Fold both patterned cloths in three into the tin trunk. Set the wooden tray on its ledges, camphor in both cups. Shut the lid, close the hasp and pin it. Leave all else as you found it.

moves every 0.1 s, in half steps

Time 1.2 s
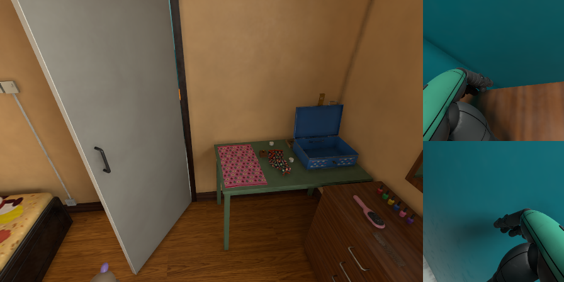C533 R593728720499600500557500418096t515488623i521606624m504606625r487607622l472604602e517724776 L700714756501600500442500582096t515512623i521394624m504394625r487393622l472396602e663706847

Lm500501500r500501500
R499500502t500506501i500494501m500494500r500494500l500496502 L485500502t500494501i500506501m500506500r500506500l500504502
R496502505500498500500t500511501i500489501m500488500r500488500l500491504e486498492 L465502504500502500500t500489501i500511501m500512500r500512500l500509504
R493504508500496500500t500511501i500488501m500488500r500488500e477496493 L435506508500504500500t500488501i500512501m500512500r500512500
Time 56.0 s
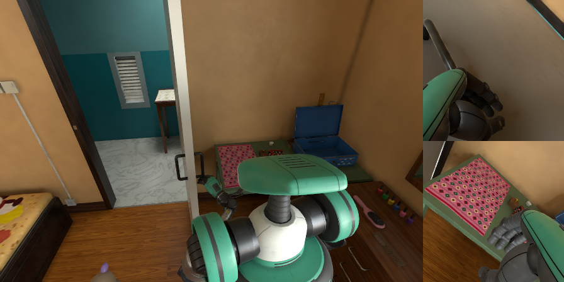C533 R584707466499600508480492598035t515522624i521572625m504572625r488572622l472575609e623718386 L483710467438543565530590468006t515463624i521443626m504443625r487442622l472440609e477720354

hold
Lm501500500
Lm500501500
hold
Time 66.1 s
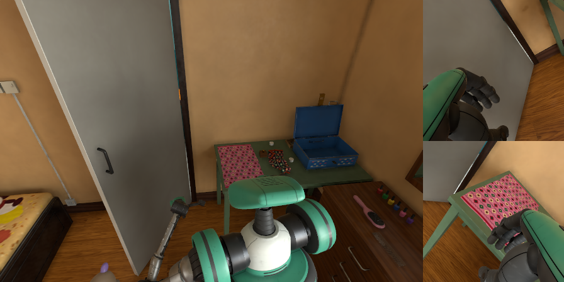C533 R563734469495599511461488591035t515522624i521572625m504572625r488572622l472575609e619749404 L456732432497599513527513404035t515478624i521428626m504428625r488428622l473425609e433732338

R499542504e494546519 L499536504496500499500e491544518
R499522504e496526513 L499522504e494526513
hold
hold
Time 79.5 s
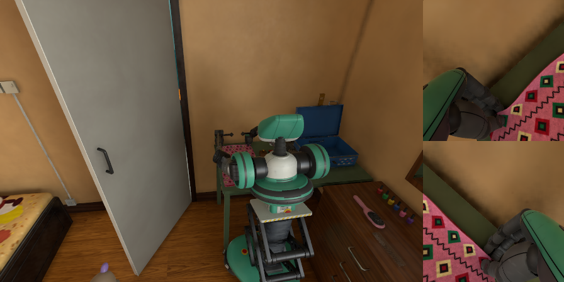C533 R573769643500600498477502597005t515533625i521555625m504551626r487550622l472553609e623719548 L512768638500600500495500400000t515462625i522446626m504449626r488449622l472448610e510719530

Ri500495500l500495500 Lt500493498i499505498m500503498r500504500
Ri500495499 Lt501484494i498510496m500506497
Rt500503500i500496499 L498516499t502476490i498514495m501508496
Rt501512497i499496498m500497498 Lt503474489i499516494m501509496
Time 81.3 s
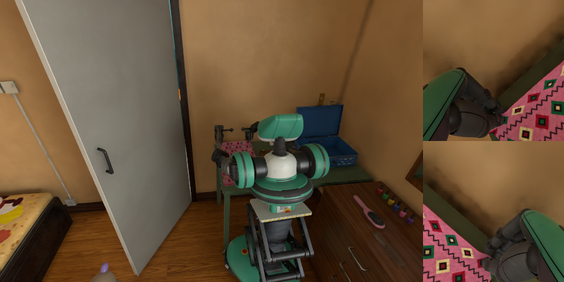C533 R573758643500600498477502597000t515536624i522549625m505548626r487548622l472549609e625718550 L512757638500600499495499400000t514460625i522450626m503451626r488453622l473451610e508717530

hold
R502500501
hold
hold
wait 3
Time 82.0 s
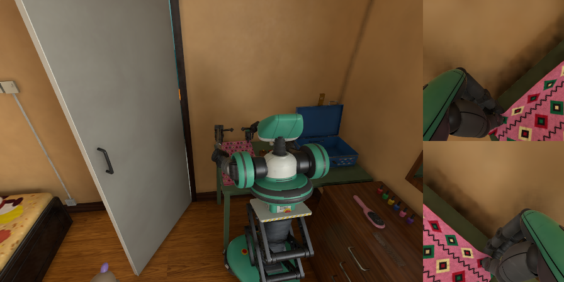C533 R573758643500600498477502597000t515536624i522549625m505548626r487548622l472549609e624717550 L513757638500600499495499400000t513460625i521450626m503451626r488453622l473451610e508717531

hold
hold
hold
hold
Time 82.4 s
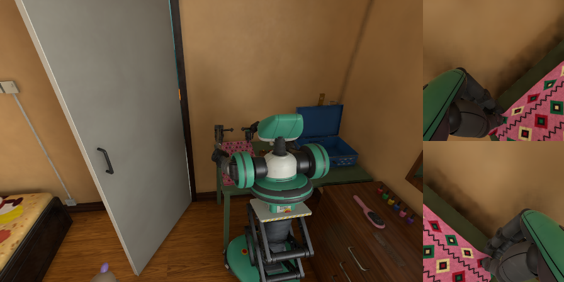C533 R573758643500600498477502597000t515536624i522549625m505548626r487548622l472549609e624717550 L513757638500600499495499400000t513460625i521450626m503451626r488453622l473451610e508717531

hold
hold
hold
hold
hold
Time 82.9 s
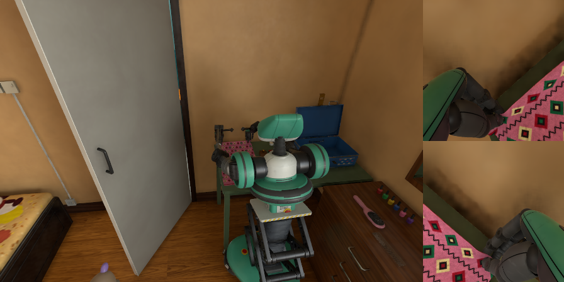C533 R573758643500600498477502597000t515536624i522549625m505548626r487548622l472549609e624717550 L513757638500600499495499400000t513460625i521450626m503451626r488453622l473451610e508717531

hold
hold
hold
hold
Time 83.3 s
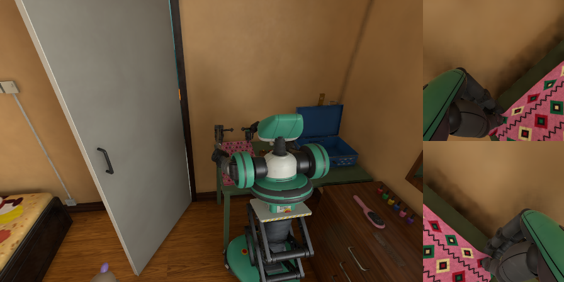C533 R573758643500600498477502597000t515536624i522549625m505548626r487548622l472549609e624717550 L513757638500600499495499400000t513460625i521450626m503451626r488453622l473451610e508717531

hold
hold
hold
hold
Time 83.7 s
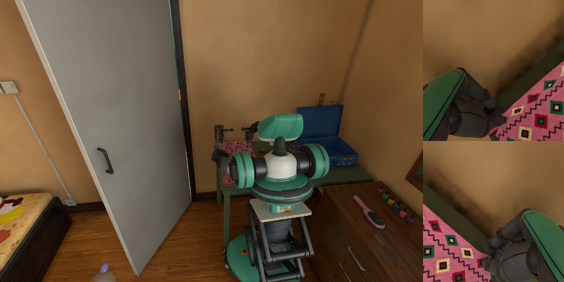C533 R573758643500600498477502597000t515536624i522549625m505548626r487548622l472549609e624717550 L513758638500600499495499400000t513460625i521450626m503451626r488453622l473451610e508717531

hold
hold
hold
hold
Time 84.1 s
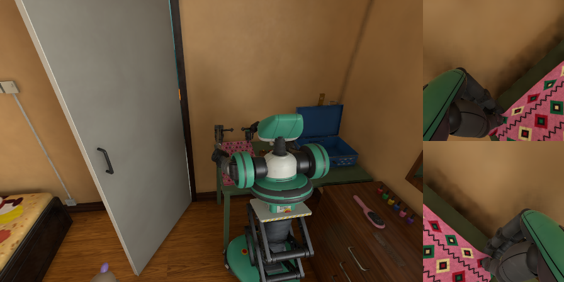C533 R573758643500600498477502597000t515536624i522549625m505548626r487548622l472549609e624717550 L513758638500600499495499400000t513460625i521450626m503451626r488453622l473451610e508717531

R501492496502500501500 L499492498
R502482492504500499500 L498482491502500499500
R502466486506498500500 L500464485506500500500
R502450478506496500500 L500450479508502500500
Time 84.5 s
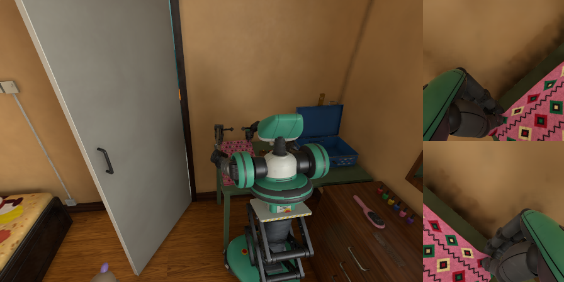C533 R573755642500600501477500597000t515536624i522549625m505548626r487548622l472549609e627719549 L513754637500600501495501400000t513460625i521450626m503451626r488453622l473451610e506719529

R502432471510496503500 L500432473509502498500
R505420468512498503500 L501420469511502499500
R504408464513498504500 L502408463513502500500
R505402460513496504500e540492507 L501400461515504498500
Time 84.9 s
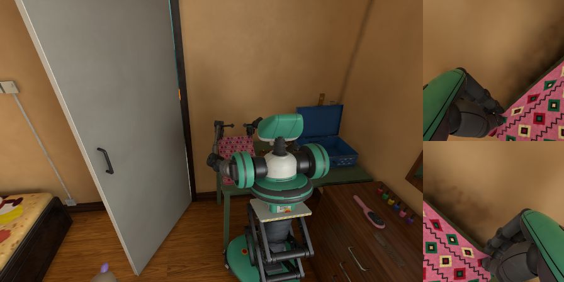C533 R573739636498600509475491596000t515536624i522549625m505548626r487548622l472549609e633723549 L513738631500600509494509401000t513460625i521450626m503451626r488453622l473451610e499722525

R505398460513496504500e552474515 L502396459515504498500
R505396460513496504500e544468515 L502396459515504498500
R505396460513496504500e528474510 L502398459515504498500
R505394460513496504500 L501394461515504498500
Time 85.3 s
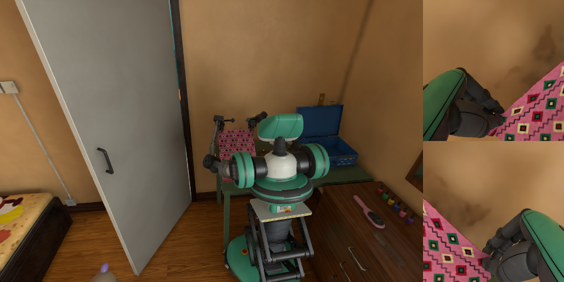C533 R574718628495598520473479594000t515536624i522549625m505548626r487548622l472549609e642718551 L514717623502598521491521403000t513460625i521450625m503451626r488453622l473451610e494722521

R504394464513496504500 L500394465513504498500
R505392468513496504500 L501392469513504498500
R505390474513496504500e508452515 L502392473513504498500
R504390478511496505500e506444514 L500390477513504500500
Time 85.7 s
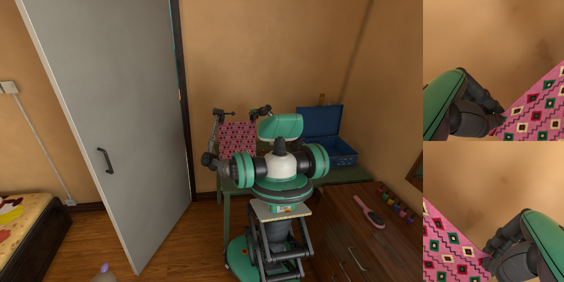C533 R575696622491595530471469591000t515536624i522549625m505548626r487548622l472549609e643711553 L514695617504595530489531405000t513460625i521450625m503451626r488453622l473451610e491716523

R504390478511496505500 L500388479513504500500
R502388480512496503500 L500388479513504500500
R502388480512496503500 L500390479511504497500
R504388480512496503500 L500388479511504497500
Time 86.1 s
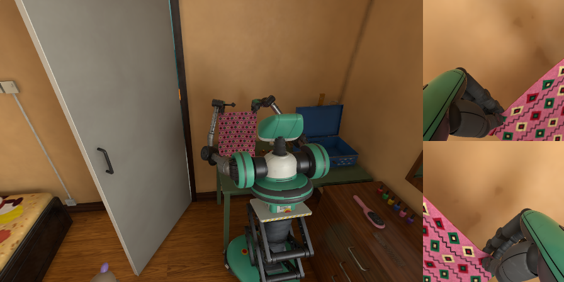C533 R575673618488592537470461587000t515536624i522549625m505548626r487548622l472549609e641700556 L515672613506592538487539409000t513460625i521450625m503451626r488453622l473451610e491705526

R504388480512496503500 L502390480513504498500
R506390481512496503500e493434502 L504390480513504500500
R511396482512496503500e511428499 L508396481513504500500t504473489
R520404487512498503500e518434495 L520404481511502499500
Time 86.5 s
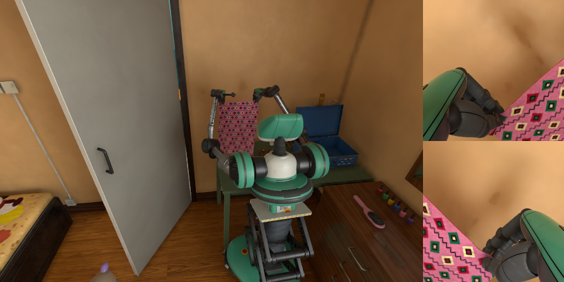C533 R576651615484589543469454583000t515536624i522549625m505548626r487548622l472549609e640686556 L515650609508588546485547413000t513460625i520450625m503451626r488453622l473451610e493693529

R540420499510502503500 L545424482508500500500
R562438510508504502500 L569440485508498502500
R580454517506504500500 L591458489506496502500
R589462522504504499500 L603464488506496502500
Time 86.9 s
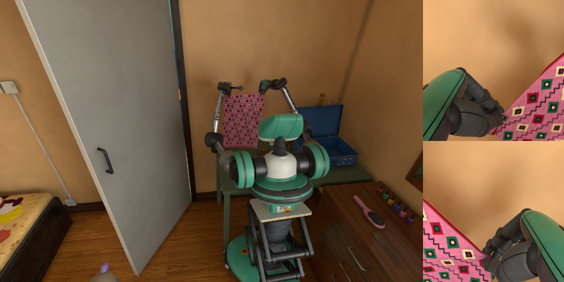C533 R587637616485586549471449581000t515536624i522549625m505548626r487548622l472549609e645679555 L528637606507586551486551415000t513460625i520450625m503451626r488453622l473451610e500683532

R591466522504506499500 L608468488505496504500
R589466522504508499500 L608468486505496504500e538458507
R589466522505508497500 L606466485504496501500e526440497
R589466522505506497500 L604466487504496501500e522430490
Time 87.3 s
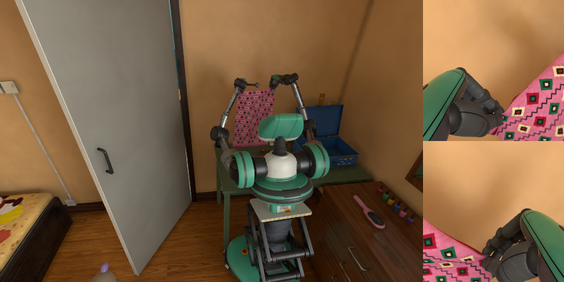C533 R606631621488585552474447581000t515536624i522549625m505548626r487548622l472549609e653676554 L551630604504584553487553416000t513460625i520450625m503451626r488453622l473451610e508674534

R589468522505506497500e521492494 L603470488504496501500e527426485
R591466522505508497500e535480487 L605468489506496502500e539430486
R589468522504508499500e531480486 L606470487506496502500e561442491
R592466521504508499500e522480488 L606468487505496504500
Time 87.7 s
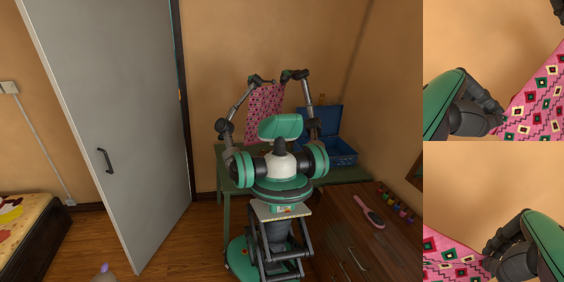C533 R625624626492583555477445580000t515536624i522549625m505547626r487548622l472549609e659672551 L572624602501583556489556418000t513460625i520450625m503451626r488453622l473451610e517660531

R589466522505506497500e516480488 L606468487503496503500
R589468522505506497500e521474485 L604470487504496501500e584444475
R586468521505508497500 L600472487506496502500e574440461
R578472519504508499500 L591472489506496502500e573440450
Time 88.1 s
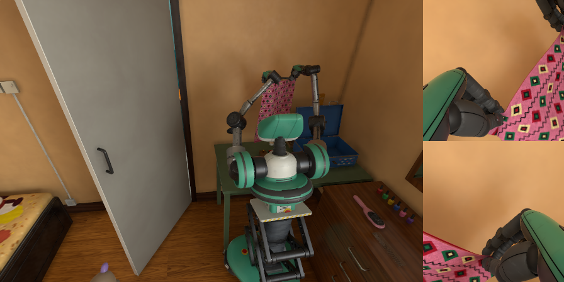C533 R644618631495582557480443580000t515536624i522549625m505547626r487548622l472549609e663667548 L594618600497582558491557418000t514460625i520450625m503451626r488453622l473451610e534649526

R559476513504506499500 L567476490504496501500e561454455
R541486510 L544484492e543472467
R519492506502502499500 L520492497502500499500e520486483
Le504496495
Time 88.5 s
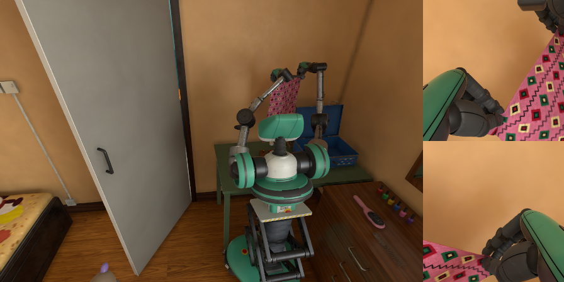C533 R653614633496581559481442579000t515536624i522549625m505548626r487548622l472549609e664663546 L605614598495581559492559419000t514460625i520450626m503451626r488453622l473451610e545642518

hold
hold
L497498497
hold
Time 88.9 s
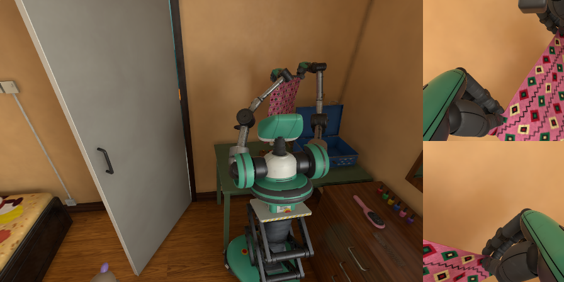C533 R653614633497581559481441579000t515536624i522549625m505548626r487548622l472549609e664663546 L605614598496580559492559420000t514460625i520450626m503451626r488453622l473451610e544642518

hold
R500500500
B500500499
B500498491
